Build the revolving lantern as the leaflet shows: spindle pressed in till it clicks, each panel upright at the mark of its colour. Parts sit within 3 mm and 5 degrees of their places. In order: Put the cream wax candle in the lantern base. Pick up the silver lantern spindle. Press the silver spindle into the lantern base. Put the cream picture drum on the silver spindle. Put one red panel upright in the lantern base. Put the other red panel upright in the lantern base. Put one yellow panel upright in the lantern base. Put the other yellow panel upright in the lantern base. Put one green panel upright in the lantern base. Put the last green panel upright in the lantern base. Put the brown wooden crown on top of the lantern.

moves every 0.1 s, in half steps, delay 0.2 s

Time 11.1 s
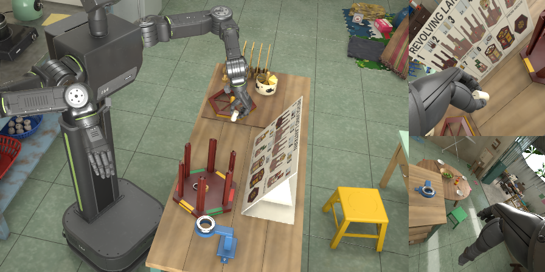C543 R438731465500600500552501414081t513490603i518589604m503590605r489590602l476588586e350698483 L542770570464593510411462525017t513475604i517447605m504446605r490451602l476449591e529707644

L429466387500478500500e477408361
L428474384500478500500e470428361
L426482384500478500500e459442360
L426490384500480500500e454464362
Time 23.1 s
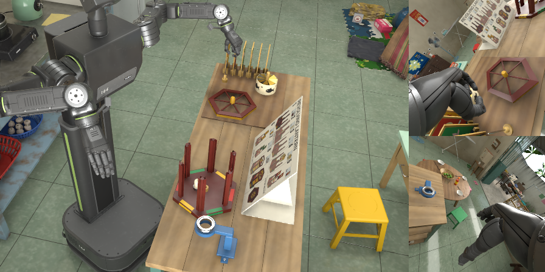C543 R438731465500600500552500414081t513490603i518589604m503590605r489590602l476588586e350698483 L546771685498600500428499570007t514475590i515447592m505463563r491466555l482468550e458732705

L492514550e494482503
L496514525e496484503
L499510511
L498506504
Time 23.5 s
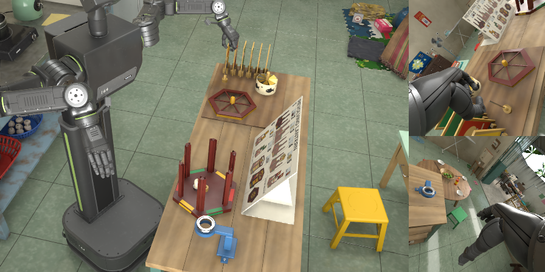C543 R438731466500600500552500414081t513490603i518589604m503590605r489590602l476588586e350698483 L544773695500600499428500570007t514475590i515447592m505463563r491466555l482468550e457730705

hold
hold
hold
hold
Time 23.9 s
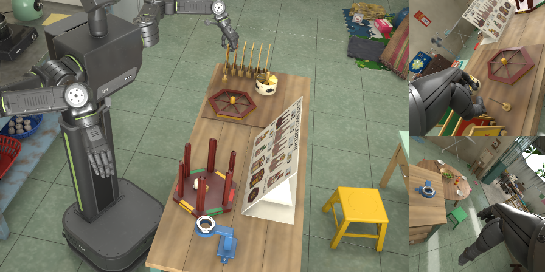C543 R438731465500600500552500414081t513490603i518589604m503590605r489590602l476588586e350698483 L544774696500600500428500570007t514475590i515447592m505463563r491466555l482468550e457729705

hold
L499500497
L500500496
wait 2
L498498499
hold
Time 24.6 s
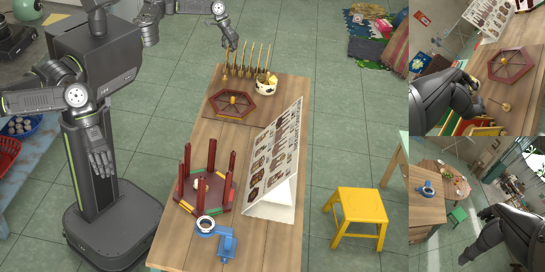C543 R438731465500600500552500414081t513490603i518589604m503590605r489590602l476588586e350698483 L544774696499600500428500570007t514475590i515447592m505463563r491466555l482468550e457729705

hold
L498514499
L498532499
L498554499499498497500
L498568499
L498564499
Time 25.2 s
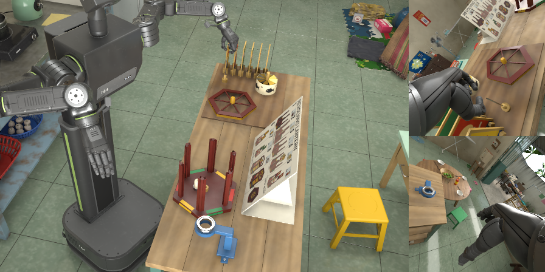C543 R438731465500600500552500414081t513490603i518589604m503590605r489590602l476588586e350698483 L544779696500600500428500570007t514475590i515447592m505463563r491466555l482468550e457730705

L498552499
L497534501
L497520501
hold
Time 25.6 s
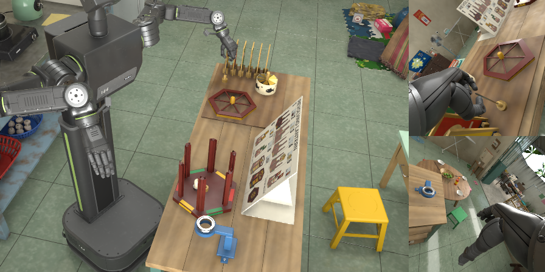C543 R438730465500600500552500414081t513490603i518589604m503590605r489590602l476588586e350698483 L544788695500600499428501569007t514475590i515447592m505463563r491466555l482468550e457734704

hold
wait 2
Lt500495500i500505500
hold
Li500505500
